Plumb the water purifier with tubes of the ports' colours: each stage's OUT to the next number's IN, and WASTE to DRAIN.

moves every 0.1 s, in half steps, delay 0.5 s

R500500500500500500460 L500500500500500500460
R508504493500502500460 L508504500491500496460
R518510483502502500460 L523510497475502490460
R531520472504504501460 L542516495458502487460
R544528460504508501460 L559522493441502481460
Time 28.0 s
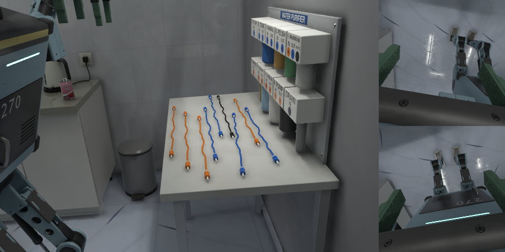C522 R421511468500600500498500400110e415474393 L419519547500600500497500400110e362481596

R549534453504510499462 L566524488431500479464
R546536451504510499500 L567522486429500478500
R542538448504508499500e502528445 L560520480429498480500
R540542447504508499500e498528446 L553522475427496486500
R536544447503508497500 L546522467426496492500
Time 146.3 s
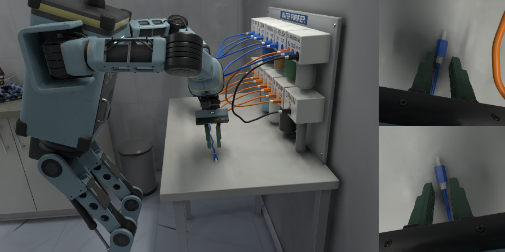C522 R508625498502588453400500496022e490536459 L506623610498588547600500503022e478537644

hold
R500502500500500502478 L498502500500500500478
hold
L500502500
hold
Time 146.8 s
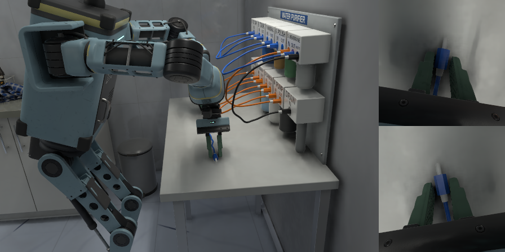C522 R509630495502588453400500496022e490539457 L506629613498588547600500503022e477539645

R500500500 L502498500
R498486500 L500486500
R498468502 L498468498
R496450502 L496450496
R492444504 L496444496
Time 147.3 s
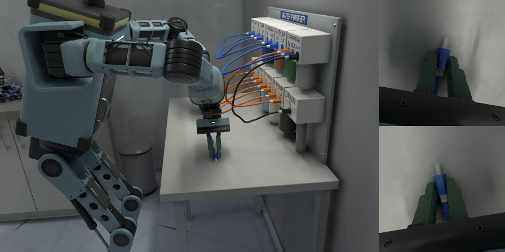C522 R508631495501588453400499496015e490539458 L505629613498588547600500503015e477539645

R494452502 L496452498
R498468502 L496470500
R500486502 L500486500
R500496500
L500498500
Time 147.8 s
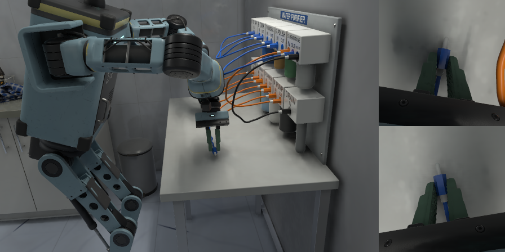C522 R508623495502589454400500496015e490536456 L505621612499588547600500503015e476536647

hold
hold
R478484498500492498500e496478490 L480484490500510500500
R456462497502482496500 L460464479500522500500
R450430499506472494500 L456434473500532500500
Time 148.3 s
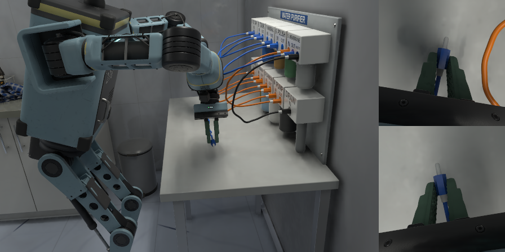C522 R507617495501588453400499496015e489531455 L504615612498588547600500503015e475532648

R458408501506466494500 L464412471500534500500
R476390504506462494500 L480394472500532500500e488434504
R488384508506460496500 L494388476500530502500
R496380508506460496500e463426461 L502384476502528502500
R500380510506462494500 L506384478502528500500
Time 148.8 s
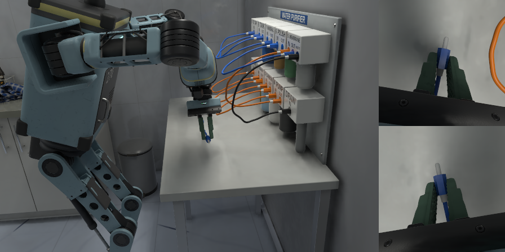C522 R501611495508589455401502487015e489527452 L499610609504588547600500492015e475530649

R504382512508462494500 L510384478500528500500
R508382512508462494500e453448461 L514384476500528500500
R516382516508460492500e453452465 L524386470500530500500
R526386520508456492500e456462469 L535390467502534500500
R544398527508454492500 L549398459502540500500
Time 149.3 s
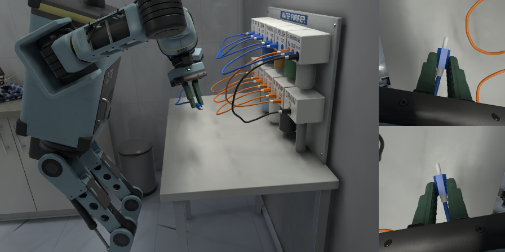C522 R497581496527590467412509453015e481508442 L496580602518588544593500463015e471514651

R561412535508454492500 L563412449500546500500
R581438543506454492500 L581438439500548500500e517480460
R597462548506456492500 L593460435500550500500e525490454
R605486550508462492500 L599482434502550498500e531504456
R605500550508466492500 L601496438500548498500
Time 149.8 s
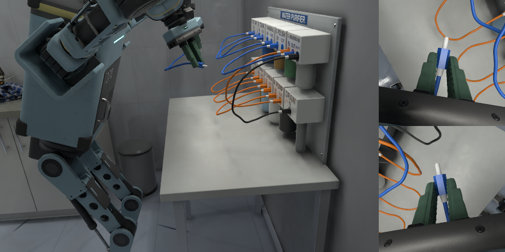C522 R501549501542590488437519424015e469495431 L502550595530588536578500437015e466499649

R599512548506468492500 L597508444500546498500
R591522541504470494500 L591518451500542500500
R579530535504472494500 L581528465500536498500
R570538531504474494500 L572536477500532498500
R556540523504480496500e520534516 L558540487500526498500
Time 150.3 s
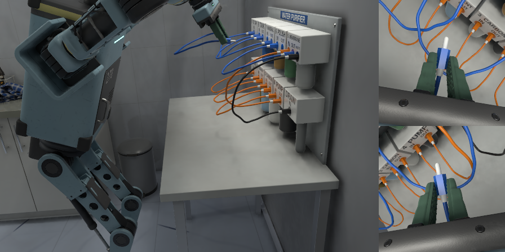C522 R525537513548587512472528408015e471497433 L524537578542588520542500409015e471495639

R542536517504486496500e514524512 L544536493500518500500
R522522510502492498500 L524522498500510500500
L508506498
hold
hold
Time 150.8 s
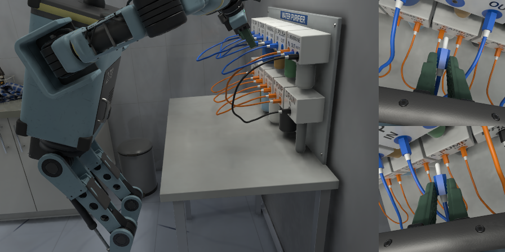C522 R547544523547584528498533406015e480507441 L547543568547588504509500400015e479502630

R500502498500500500500
hold
hold
hold
R522502490500498500500 L516500510
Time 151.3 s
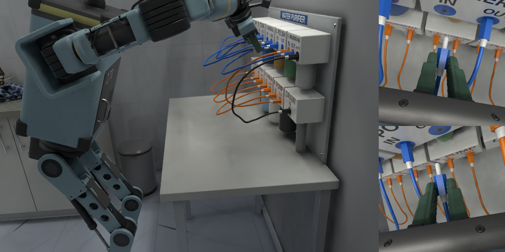C522 R551548525546583532503534406015e482510443 L551546567547588501502500400015e481506628

R546502483500496500500 L532500519500502502500
R546504487 L536502513
R532502495 L528500504
R518498500 L518498500
R514496500 L514498500
R522500500500502498500 L522500502500500496500
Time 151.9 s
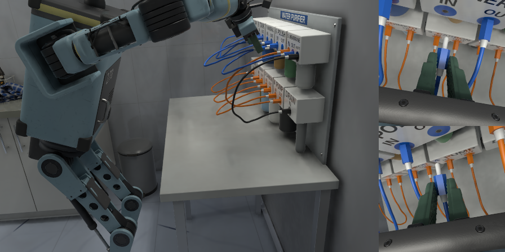C522 R552548524546583532504534406015e482511443 L552546568547588501502500400015e481507628

R530502498500502496500 L530502504500500494500
R524500498 L522500504
hold
L514500502
hold
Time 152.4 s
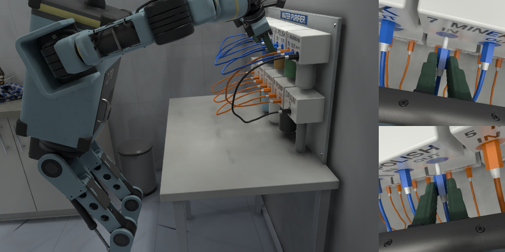C522 R561548522546583533505534406015e484512447 L559546570546589500502500400015e483508625

hold
hold
R522500496502504494500 L520500506500498494500
R532498493502506492500 L528500508500496492500
R542498491502506490500 L536500511500496490500
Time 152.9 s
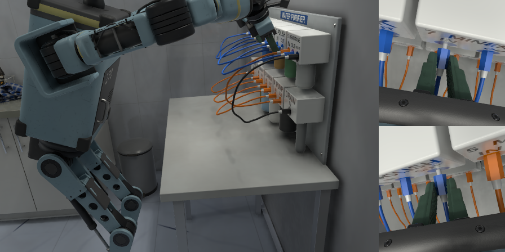C522 R564548522546583532505534406015e485513449 L562547570547588500501500400015e483509624

R548498491502506488500 L542500511500496490500e500496494
R546500491 L542500511500496490500
R544500493500506488500 L540500511500498488500
R542502493500506490500 L538502511500498490500
R538500493500504494500 L536502511500498494500
hold
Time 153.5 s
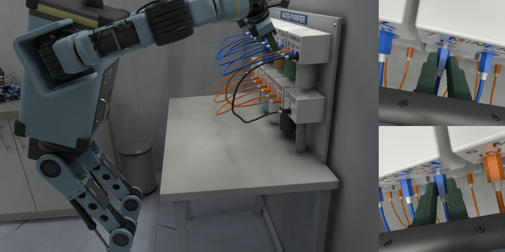C522 R564548522547582533505535406015e486514450 L562547570549587500502499400015e484510623

L534502509
hold
hold
R516500496500502496500 L516500504500498496500
R500500500500500500500 L500500500500500500500
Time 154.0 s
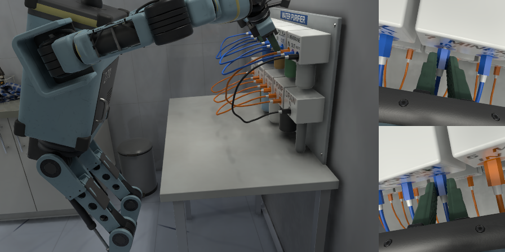C522 R565548522548581532505534406015e486514450 L563546570549587500502499400015e484509623

R498500502 L496500500
R498500502500500500510 L498500500500500500510
hold
hold
hold
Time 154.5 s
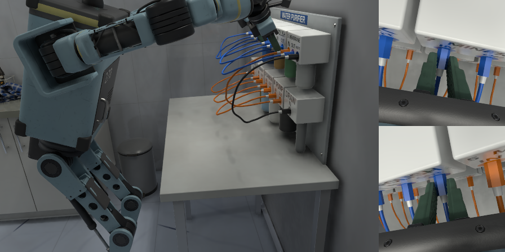C522 R565548522548582532505534406015e486514450 L564546570549587501502499400015e483509623

R496496498 L496494500
R482478492 L482476500
R464460483500500500535 L464458499500500500535
R444454473 L444448507498500500500
R429460467 L430452519496500500500
R409474461500500502500 L413466539492500500500
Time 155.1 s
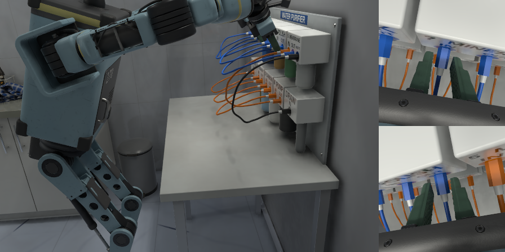C522 R565548523548582532505534406025e485513449 L563546570549587501502500400025e483508624

R393490454e447488417 L401478556488500502500
R383502452500500504500 L399484572486500502500
R381506452 L403486578486500502500
R387516446e433508425 L405492584484500504500
R399526438500500504500 L407492585482500504500e404528596
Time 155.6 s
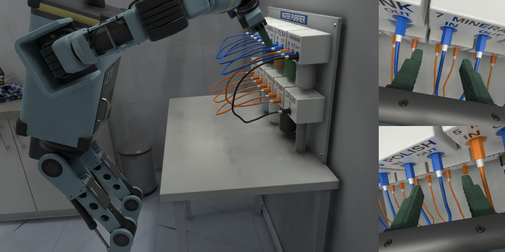C522 R554539517548581532505534406060e480508439 L552536572549587499502498400059e478503631

R417544435 L411498583478500504500
R437550435 L417498575476498502500
R459554449 L433506561478498504500
R477542468 L451504543482500502500
R490524484 L476504524490500502500
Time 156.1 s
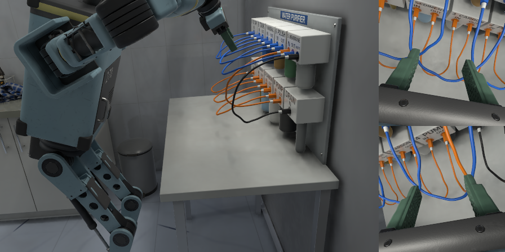C522 R524539504548582532504534406060e464508418 L526532590549586488502486401060e460505659

hold
hold
hold
R500500500
hold
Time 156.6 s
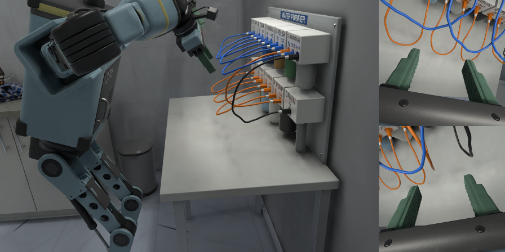C522 R509551489546582532504535406060e448517403 L506532608549583472503467406060e435517678

hold
L500500500
hold
hold
hold
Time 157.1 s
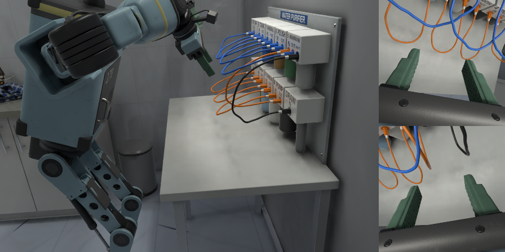C522 R508552489546583532504535406060e448518403 L505532609548583471503466406060e434517678

hold
hold
hold
hold
hold
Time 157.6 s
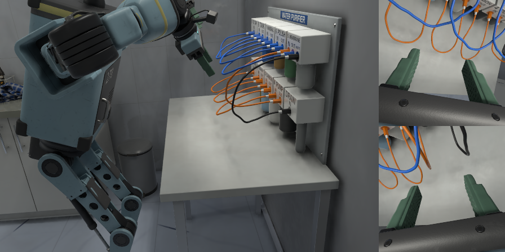C522 R508552489546583532503535406060e448518403 L505532609548583471503466406060e434517678

done
